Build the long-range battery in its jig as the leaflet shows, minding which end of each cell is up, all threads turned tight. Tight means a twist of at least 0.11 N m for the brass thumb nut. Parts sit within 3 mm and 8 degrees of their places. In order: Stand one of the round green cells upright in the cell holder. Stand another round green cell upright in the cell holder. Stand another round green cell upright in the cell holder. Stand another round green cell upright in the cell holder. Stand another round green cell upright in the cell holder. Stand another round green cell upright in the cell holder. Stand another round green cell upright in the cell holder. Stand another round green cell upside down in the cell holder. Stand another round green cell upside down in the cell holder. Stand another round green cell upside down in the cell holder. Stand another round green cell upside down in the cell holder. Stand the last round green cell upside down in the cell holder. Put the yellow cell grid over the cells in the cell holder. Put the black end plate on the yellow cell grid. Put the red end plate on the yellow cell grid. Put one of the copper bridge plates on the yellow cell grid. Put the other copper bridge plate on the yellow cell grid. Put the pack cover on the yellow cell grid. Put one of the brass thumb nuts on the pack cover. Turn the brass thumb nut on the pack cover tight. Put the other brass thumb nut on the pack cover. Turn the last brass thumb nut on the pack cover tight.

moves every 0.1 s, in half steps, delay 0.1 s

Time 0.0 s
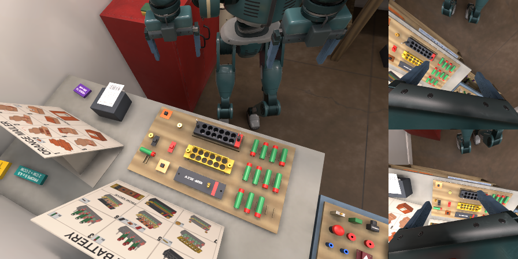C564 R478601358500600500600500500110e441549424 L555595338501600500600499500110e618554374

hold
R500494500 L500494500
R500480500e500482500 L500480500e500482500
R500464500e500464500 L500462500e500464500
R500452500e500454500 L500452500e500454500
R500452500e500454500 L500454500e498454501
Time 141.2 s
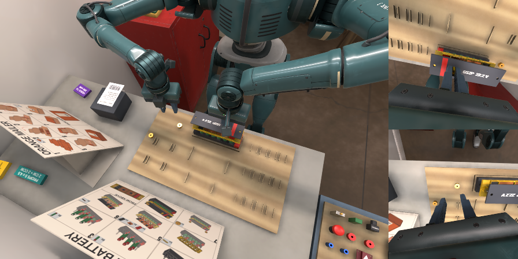C564 R465642337500600500599500487034e413588392 L514644319500600500408500540007e580558305

hold
hold
L500500500
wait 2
L500504500
L501508502497500499500
L501510502
L500508500
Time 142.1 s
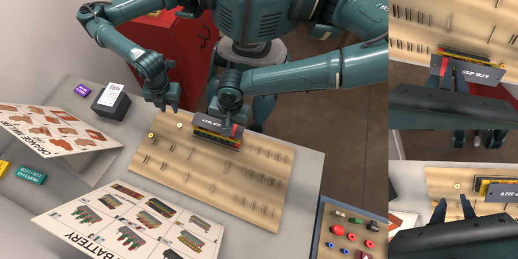C564 R465642337500600500599500487034e413588392 L514645320501600499408501540007e580558305

L499506498
L498502496
L497500499
L499500503
L500500504
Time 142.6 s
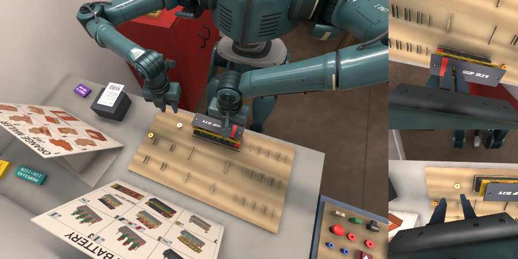C564 R465642337500600500599500487034e413588392 L514646319501600499408501540007e579559305

L504500505
L504500500
L505500496
L501500497
L498502496
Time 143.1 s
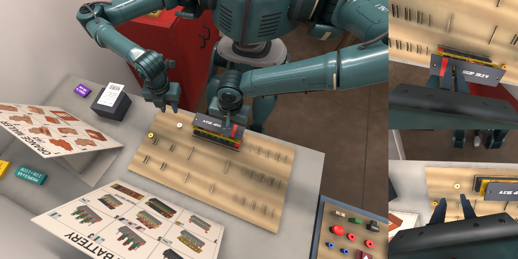C564 R465642337500600500599500487034e413588393 L514646320501600499408501540007e580559305

L497510499
L501518502
L501514502
hold
L500500500
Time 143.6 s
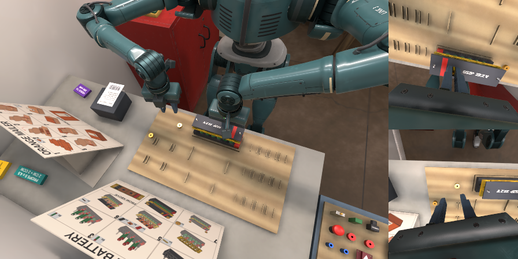C564 R465642337500600500599500487034e413588392 L514649320501600499408501540007e579560304

hold
R500504500 L500500500500500500510
R504516498 L500500500500500500508
R509536496 L500498500
R513568494e509524485 L500484500
R514590492e509532485 L505466498
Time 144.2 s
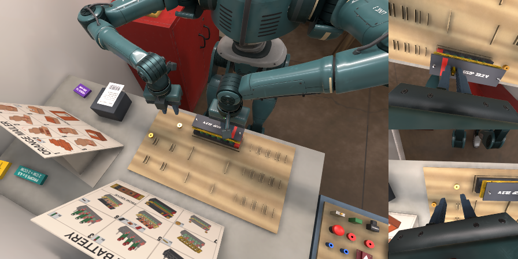C564 R466647336500600500599500487034e413592391 L514648320501600499408501540015e579560304

R511584495 L525448493
R507562497 L552436488
R505532498 L577436481e595466513
L594446476e612474516
L605456471e621488521
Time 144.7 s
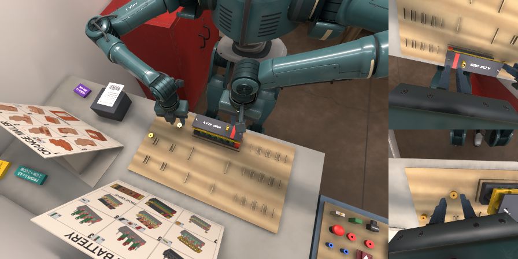C564 R469664335500600500599500487034e415597389 L527634317500600499408501540015e599552307

R501498502 L610462471502500499540e624502528
L610468471502500499540e623514535
L609472469502500499540e617522542
L604478467499500498540
L594486471499500498540
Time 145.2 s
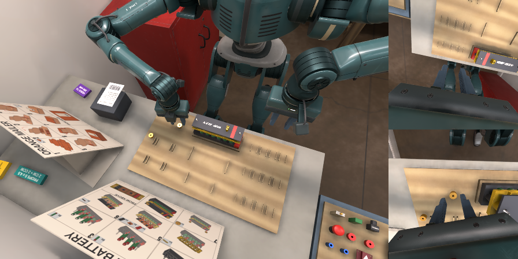C564 R469663336500600500599500487034e415597389 L555625309500600500408500540038e631556317

L573492477501500497538
L549496483501500497500
L524500489
hold
hold
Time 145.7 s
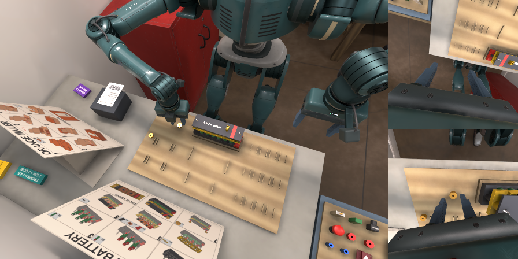C564 R469663336500600500599500487034e415597389 L569623305500600500408500540080e641562322

hold
R500508500501498502500
R500518500
R500526500
R500528500
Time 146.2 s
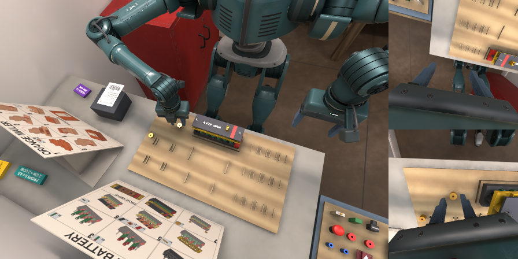C564 R469666336499600500599501488034e416599388 L569623305501600500408501540080e641562322

R500526500
R500520500
R500512500 L502500499
R500506500
hold
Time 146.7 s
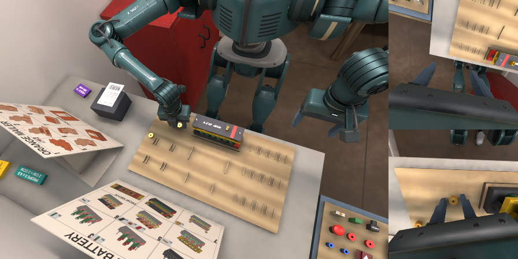C564 R469671336499600500599501488034e416601388 L569623304501600500408501540080e641562322

hold
R500500500500500500466
hold
hold
hold
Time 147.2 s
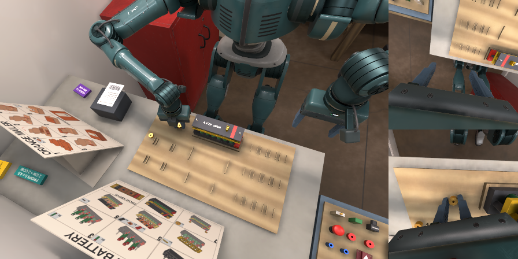C564 R469671336499600500599501488019e416601388 L569623304501600500408501540080e641562322

hold
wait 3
R500480500
R504454500500496500500
R517424495500480500500
R533404490500462500500
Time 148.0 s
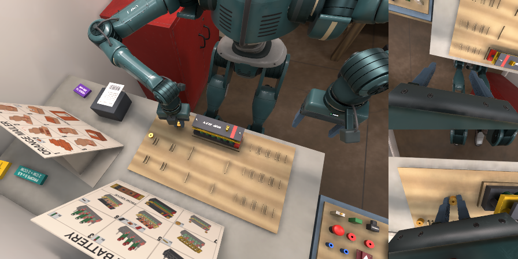C564 R469665336499600500600501490018e416597387 L569623304501600500408501540080e641562322

R551396486500442500500 L500500500
R564402482500426500500
R570430480502420499500
R564464481502426499500e537478444
R541504488500452500500e526494465
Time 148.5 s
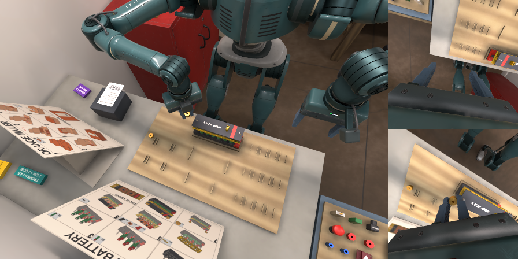C564 R484642331499600500588501548018e423588374 L569623305501600500408501540080e641561322

R517530495499478498500 Le501498502
R504528498499494498500
hold
R500504500
hold
